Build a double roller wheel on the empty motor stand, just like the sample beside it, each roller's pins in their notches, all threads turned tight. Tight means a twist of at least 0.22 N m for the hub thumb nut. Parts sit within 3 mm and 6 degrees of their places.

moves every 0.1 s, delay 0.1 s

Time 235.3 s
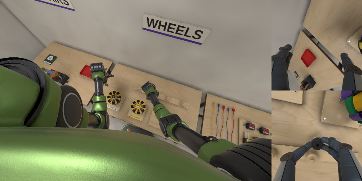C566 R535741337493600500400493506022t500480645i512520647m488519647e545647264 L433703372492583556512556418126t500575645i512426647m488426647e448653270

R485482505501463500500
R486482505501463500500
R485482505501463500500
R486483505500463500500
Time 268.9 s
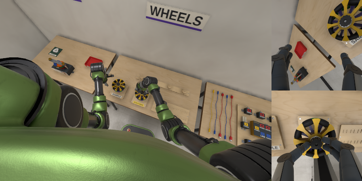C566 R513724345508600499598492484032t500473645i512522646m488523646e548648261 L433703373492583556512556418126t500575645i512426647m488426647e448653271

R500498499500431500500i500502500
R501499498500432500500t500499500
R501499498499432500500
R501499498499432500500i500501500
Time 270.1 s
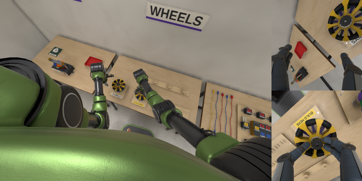C566 R514724345495600505431492572035t500473645i512525646m488525646e536637280 L433703372492583555512556418126t500575645i512426647m488426647e448653270

R501499499500432499500
R502499499500432500500
R501499499500432500500
R501499499501432500500
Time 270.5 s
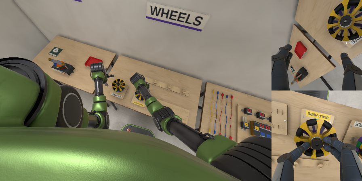C566 R514724345492600500400492498035t500473645i512525646m488525646e537642271 L433703372492583555512556418126t500575645i512426647m488426647e448653270

R501499499501432500500
R501499499501432500500
R500499499501433500500
R501499500502449500500
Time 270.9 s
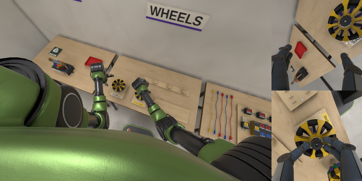C566 R514724346495600494434492425035t500473645i512525646m488525646e542648260 L433703373492583556512556418126t500575645i512426647m488426647e448653270

R501500500502471500500
hold
hold
R500499499
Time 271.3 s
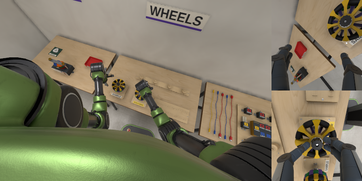C566 R514724346498600493474493404035t500473645i512525646m488525646e545650255 L433703373492583556512556418126t500575645i512426647m488426647e448653271

Rt500501500m500499500
Rt500505500i500496500m500496500
R501499498500501500500
R501499498500502500500t500505500m500496500
R501499499500503500500t500502500i500496500m500496500
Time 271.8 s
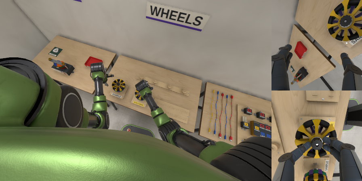C566 R514724346498600494474493404029t500477645i512523646m488523646e545650255 L433703373492583556512556418126t500575645i512426647m488426647e448653270

R501499499500510500500t500499500i500496501m500496501
R501499498500520500500t500499500m500501500
R501499498500537500500t500502499i500499500m500499499
R501500498500552500500t500514496i500492497m500490497
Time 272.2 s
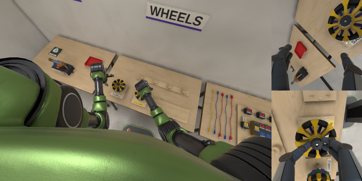C566 R514724346497600494463493407027t500476646i512519647m488521647e544649256 L433703373492583556512556418126t500575645i512426647m488426647e448653271

R501500499500563500500t500523491i500485494m500483494
R501499498500567500500t500527487i500482492m500480492
R500499498500568500500i500482492m500480492
R500499498500568500500t500525488i500481492m500479492
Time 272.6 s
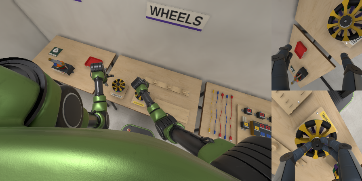C566 R514724345493600497413493452021t500480644i512517646m488519646e540646263 L433703373492583555512556418126t500575645i512426647m488426647e448653270

R500498498499568500500
R500498498499568500500
R500498499499561500500
R500498499499550500500
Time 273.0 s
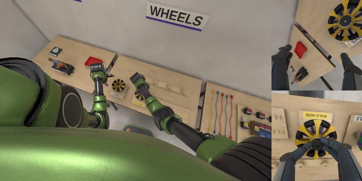C566 R514724345493600503405492531021t500481644i512517646m488519646e536640274 L433703373492583556512556418126t500575645i512426647m488426647e448653270

R501498499500540500500
R501498499500536500500
R501498499500535501500
R501498499500535501500
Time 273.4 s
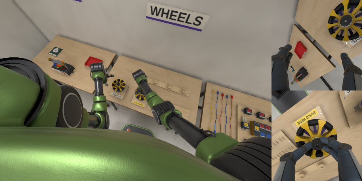C566 R514724345496600506436493576021t500481644i512517646m488519646e536637280 L433703372492583555512556418126t500575645i512426647m488426647e449653270

R501498499500535501500
R501498499500535501500
R501499499500535501500
R502499499500535501500
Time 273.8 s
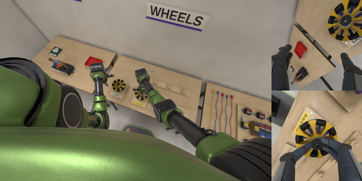C566 R514724345499600507473493596021t500481644i512518646m488519646e538636281 L433703372492583555512556418126t500575645i512426647m488426647e449653270

R502498499500535501500
R502498499500535501500
R502498499500535500500
R502498499500535500500
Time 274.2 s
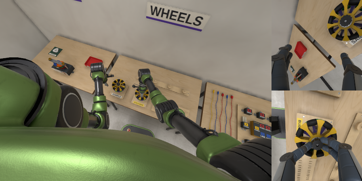C566 R514724345501600507514493599021t500481644i512518646m488519646e540638280 L434703372492583555512556418126t500575645i512426647m488426647e449653270

R502498499501536501500
R502498499501536501500
R502498498501530501500
R502498498500522501500t500524489m500478491
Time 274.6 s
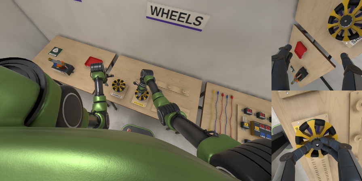C566 R513724345504600506554493584021t500481644i512517646m488519646e543640277 L434703372492583555512556418126t500575645i512426647m488426647e449653270

R501499498500498500500
hold
hold
hold
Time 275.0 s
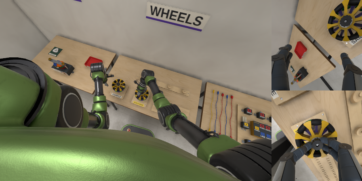C566 R513724345505600505561493579021t500481644i512518646m488519646e543641276 L433703372492583555512556418126t500575645i512426647m488426647e448653270

hold
R502499499501509501500
R503499499501518502500
R503499499501524502500
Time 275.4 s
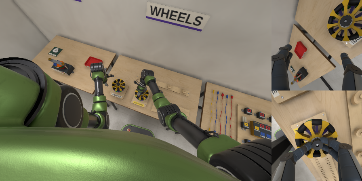C566 R513724345505600505562493578021t500481644i512518646m488519646e543641276 L433703372492583555512556418126t500575645i512426647m488426647e449653270

R503500499501526501500
R503499499501527500500
R503499499501526500500
R503499499501518501500
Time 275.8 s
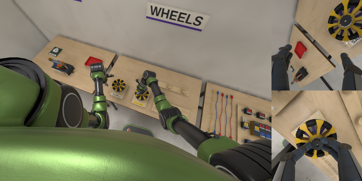C566 R513724345506600504582493557021t500480644i512517646m488519646e546643272 L433703372492583555512556418126t500575645i512426647m488426647e449653270

hold
hold
hold
R501499498500500500500
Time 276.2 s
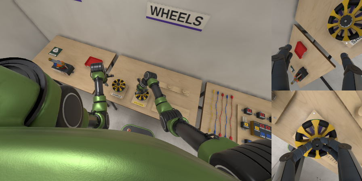C566 R513724345506600503589494544021t500480644i512517646m488519646e546644270 L433703372492583555512556418126t500575645i512426647m488426647e449653270

hold
hold
hold
Rt500521491i500484494m500481492
Rt500509497i500493498m500492497
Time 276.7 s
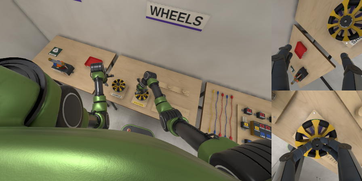C566 R513724345506600503589493545021t500480644i512517646m488519646e546644270 L433703372492583555512556418126t500575645i512426647m488426647e448653270

Rt500499500i500501500m500501500
Rt500498500i500502500m500502500
Rt500498500i500503500m500503500
Rt500497500i500503500m500504500
Rt500489500i500513500m500510500
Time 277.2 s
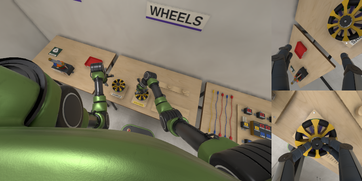C566 R513724345506600503589494545027t500477645i512520646m488522646e546644270 L433703372492583556512556418126t500575645i512426647m488426647e448653270

Ri500515500m500510501
Ri500511500m500508500
Rt500497501i500504500
hold
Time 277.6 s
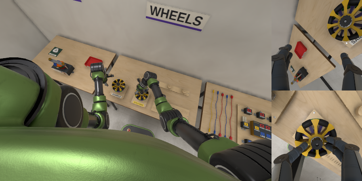C566 R513724345506600503589494544049t500467645i512534646m488532647e546644270 L433703372492583556512556418126t500575645i512426647m488426647e448653270

R501491499501501501500i500499500
R503481498500501501500
R507471488500501502500
R511467475499501502500
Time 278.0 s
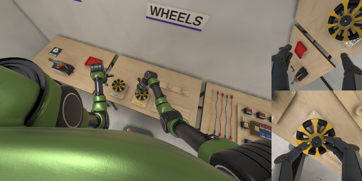C566 R513721345505600503590494544050t500466646i512533646m488533646e546645269 L433703372492583555512556418126t500575645i512426647m488426647e448653270

R516471458499501503500
R520477448498500503500
R521483444
R521486445498500502500
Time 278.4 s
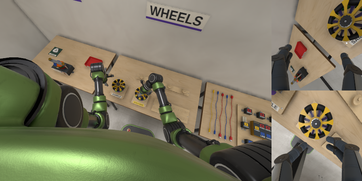C566 R519711331501600502590498543050t500466646i512533646m488533646e551650255 L433703372492583556512556418126t500575645i512426647m488426647e448653270

R517489454
R513492465499500501500
R508495479
hold
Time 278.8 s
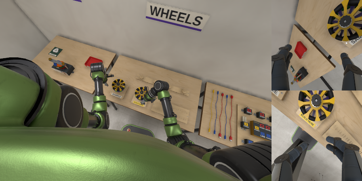C566 R524707317500600501590500543050t500466646i512533646m488533646e554653239 L433703373492583556512556418126t500575645i512426647m488426647e448653271

R501499496
hold
hold
hold
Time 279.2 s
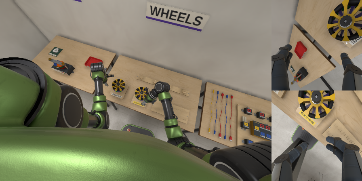C566 R525707315500600501590500543050t500466646i512533646m488533646e555653237 L433703373492583555512556418126t500575645i512426647m488426647e448653271

hold
hold
hold
hold
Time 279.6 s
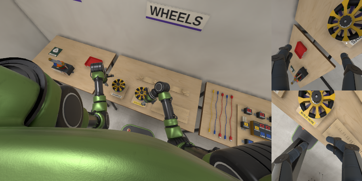C566 R525707315500600501590500543050t500466646i512533646m488533646e555653237 L433703373492583556512556418126t500575645i512426647m488426647e448653271

hold
hold
hold
hold
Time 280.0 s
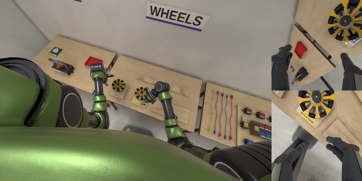C566 R525707315500600501590500543050t500466646i512533646m488533646e555653237 L433703373492583555512556418126t500575645i512426647m488426647e448653271

done
